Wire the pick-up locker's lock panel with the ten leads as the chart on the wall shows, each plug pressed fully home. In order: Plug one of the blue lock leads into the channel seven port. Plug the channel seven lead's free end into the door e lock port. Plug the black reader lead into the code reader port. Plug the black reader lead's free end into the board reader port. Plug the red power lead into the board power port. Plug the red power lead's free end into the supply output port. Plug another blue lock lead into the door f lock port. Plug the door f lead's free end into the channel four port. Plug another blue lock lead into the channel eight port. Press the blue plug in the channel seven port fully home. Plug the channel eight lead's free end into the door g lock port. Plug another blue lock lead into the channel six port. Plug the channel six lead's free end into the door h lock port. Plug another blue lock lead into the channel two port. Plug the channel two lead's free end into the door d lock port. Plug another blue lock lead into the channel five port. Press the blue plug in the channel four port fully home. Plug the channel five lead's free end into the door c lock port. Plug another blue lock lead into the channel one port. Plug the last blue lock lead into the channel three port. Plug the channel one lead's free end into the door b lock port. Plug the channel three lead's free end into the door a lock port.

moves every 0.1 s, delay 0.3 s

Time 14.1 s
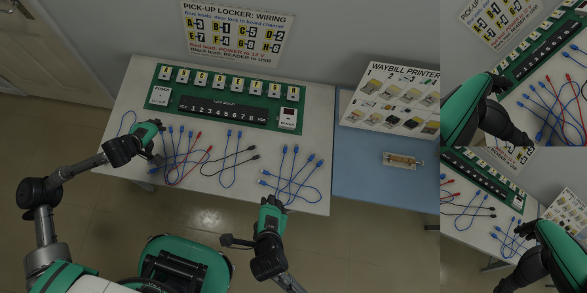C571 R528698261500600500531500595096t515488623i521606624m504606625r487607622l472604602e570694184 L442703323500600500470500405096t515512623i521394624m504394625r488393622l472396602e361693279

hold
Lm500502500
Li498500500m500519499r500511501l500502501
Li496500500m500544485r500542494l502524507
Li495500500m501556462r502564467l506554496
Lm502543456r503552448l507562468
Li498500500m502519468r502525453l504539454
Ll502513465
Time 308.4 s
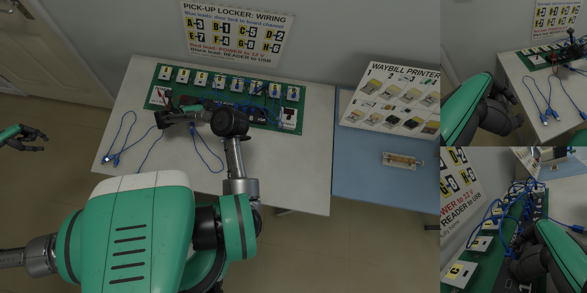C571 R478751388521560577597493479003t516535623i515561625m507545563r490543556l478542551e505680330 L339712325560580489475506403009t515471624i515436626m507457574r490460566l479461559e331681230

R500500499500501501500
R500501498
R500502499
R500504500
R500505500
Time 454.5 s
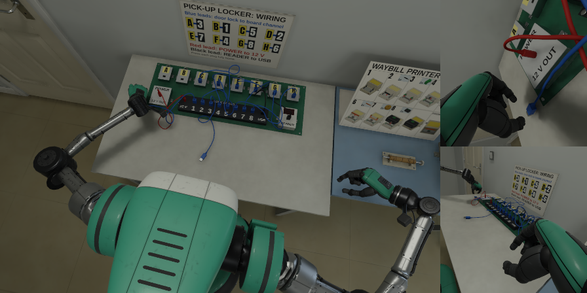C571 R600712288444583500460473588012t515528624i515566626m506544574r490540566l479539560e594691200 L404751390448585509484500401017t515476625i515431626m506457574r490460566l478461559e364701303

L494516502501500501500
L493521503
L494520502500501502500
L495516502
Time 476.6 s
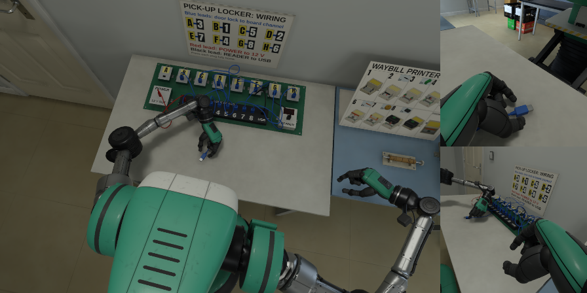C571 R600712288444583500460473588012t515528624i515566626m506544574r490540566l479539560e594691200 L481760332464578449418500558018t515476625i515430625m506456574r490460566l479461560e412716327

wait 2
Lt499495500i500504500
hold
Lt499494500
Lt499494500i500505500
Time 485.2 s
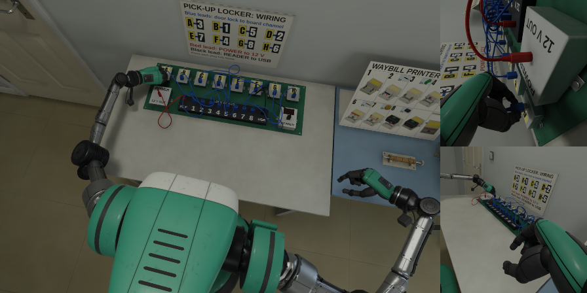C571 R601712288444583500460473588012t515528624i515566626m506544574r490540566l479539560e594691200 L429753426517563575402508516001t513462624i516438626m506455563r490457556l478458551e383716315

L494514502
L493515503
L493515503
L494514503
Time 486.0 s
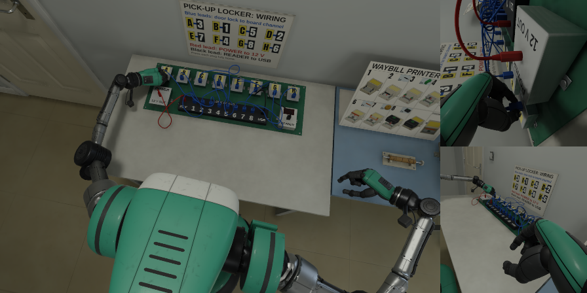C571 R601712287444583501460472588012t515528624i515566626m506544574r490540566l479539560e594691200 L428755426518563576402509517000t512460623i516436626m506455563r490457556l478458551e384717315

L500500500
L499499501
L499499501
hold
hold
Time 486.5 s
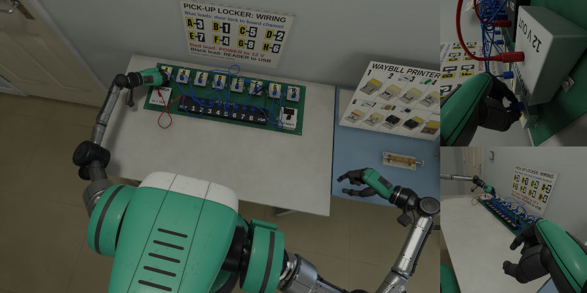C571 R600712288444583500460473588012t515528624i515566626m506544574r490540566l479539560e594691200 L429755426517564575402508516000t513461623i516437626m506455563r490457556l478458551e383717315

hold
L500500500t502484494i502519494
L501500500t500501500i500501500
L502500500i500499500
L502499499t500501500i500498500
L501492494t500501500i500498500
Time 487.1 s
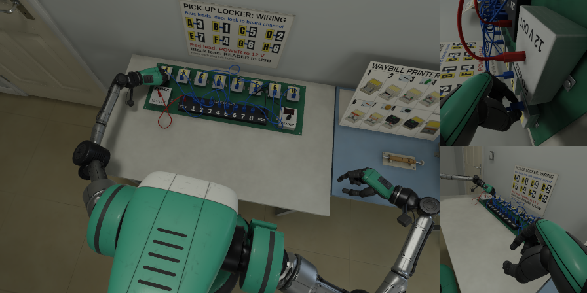C571 R600712288444583500460473588012t515528624i515566626m506544574r490540566l479539560e594691200 L429755426517564575402508516001t513461624i517437626m506455563r490457556l478458551e383717315

L498482488t500501500i500497500
L495469480t501507499i499497499m500501504r500502504l500501503e472486485
L493461475499500498500t502507500i499500499m500500506e468481482
L491457475492498492500m500500506r500502507l501502506e473480484
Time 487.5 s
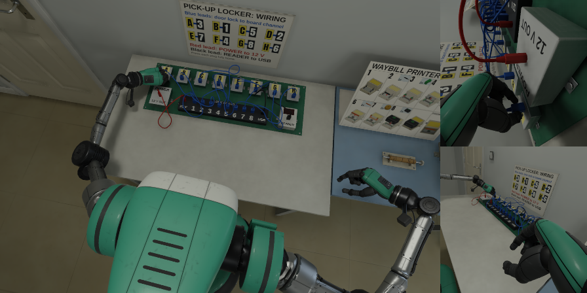C571 R600712288444583500460473588012t515528624i515566626m506544574r490540566l479539560e594691200 L429753424517564575402507516006t513465624i516434626m506455563r490457556l478458551e380716313

L489456478485496486500m500500503l500501503e481482488
L487458480481494482500m500500502r500500503l500500503e485483490
L485463480478493481500m500500502r500500502l500500502
L481471478476492482500m500500502r500500502
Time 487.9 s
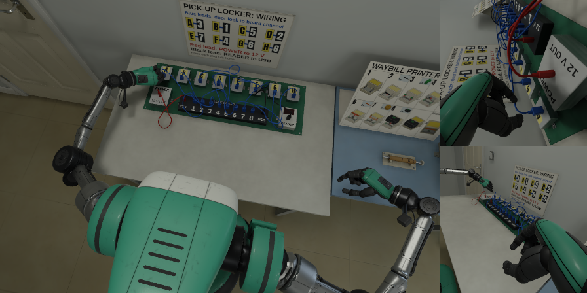C571 R600712288444583500460473588012t515528624i515566626m506544574r490540566l479539560e594691200 L426737414519567571402515513013t515472624i516433626m506455569r490459561l478460555e369708306

L480478476475491483500m500500502r500500502
L479484474474490484500m500500502r500500502l501500501
L479487474473489486500m500500502
L479489474472489488500m500500502
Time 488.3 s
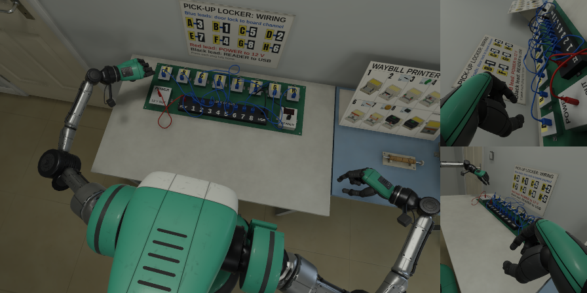C571 R600712288444583500460473588012t515528624i515566626m506544574r490540566l479539560e594690200 L420724405532580551409541494013t515472624i516433626m506456571r490459564l478460558e363702300

L478491474472489489500l500501501
L478493473471489491500
L478493473470488492500m500501501
L479493472470488494500
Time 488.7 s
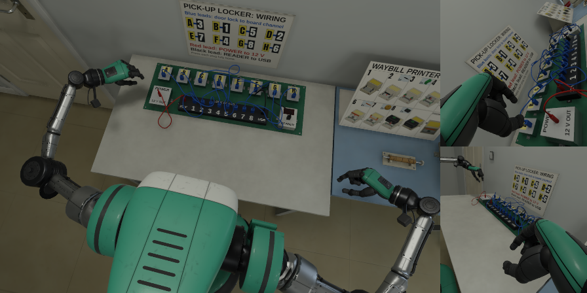C571 R600712288444583500460473588012t515528624i515566626m506544574r490540566l479539560e594690200 L412718393543587524421549462013t515472624i516433626m506456573r490459566l479460559e356694292

L478493471471489496500
L478494470472490499500
L478494470474492500500
L480494472478493500500
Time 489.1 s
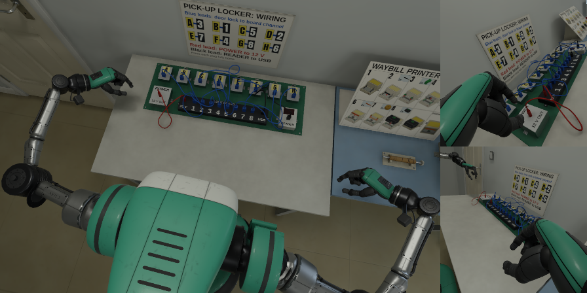C571 R600712288444583500460473588012t515528624i515566626m506544574r490540566l479539560e594690200 L404716380550586496436534432012t515472624i516434626m506457574r490459566l479461560e353685284

L482495476483495501500e498486486
L485497480488497502500e499489489
L489497484491498501500e499492491
L493498491
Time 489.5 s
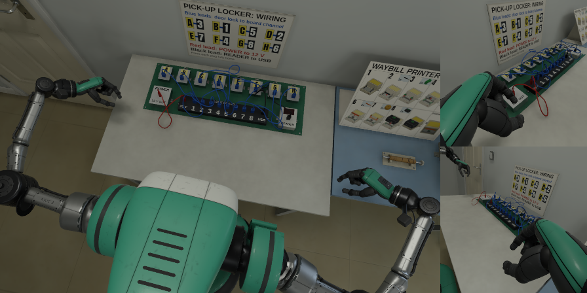C571 R600712288444583500460473588012t515528624i515566626m506544574r490540566l479539560e594690200 L396713369553581475444512418012t515472624i516434626m506457574r490459566l479461560e351678279

hold
hold
hold
hold
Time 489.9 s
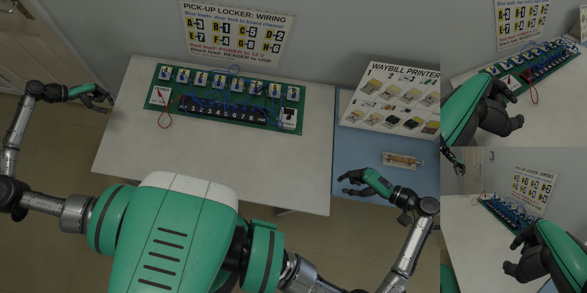C571 R600712288444583500460473588012t515528624i515566626m506544574r490540566l479539560e594691200 L392712361553578467447500415012t515472624i516434626m506457574r490459566l479461560e351674275

hold
hold
hold
hold
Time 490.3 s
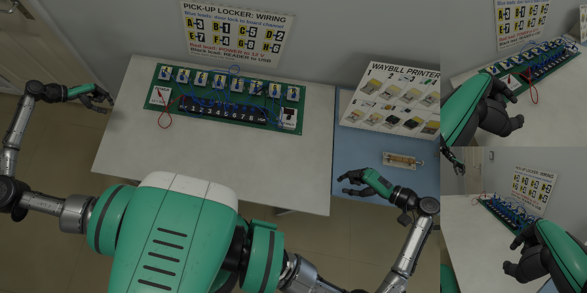C571 R600712288444583500460473588012t515528624i515566626m506544574r490540566l479539560e594691200 L392712362553578467447500415012t515472624i516434626m506457574r490459566l479461560e351675275

hold
hold
hold
hold
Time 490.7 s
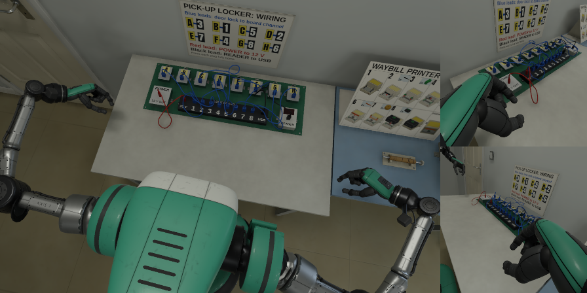C571 R600712288444583500460473588012t515528624i515566626m506544574r490540566l479539560e594691200 L392712362553578467447500415012t515472624i516434626m506457574r490459566l479461560e351675275

hold
hold
hold
hold
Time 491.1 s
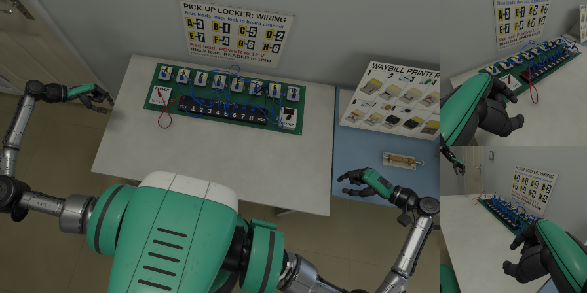C571 R600712288444583500460473588012t515528624i515566626m506544574r490540566l479539560e594691200 L392712362553578467447500415012t515472624i516434626m506457574r490459566l479461560e351675275

done
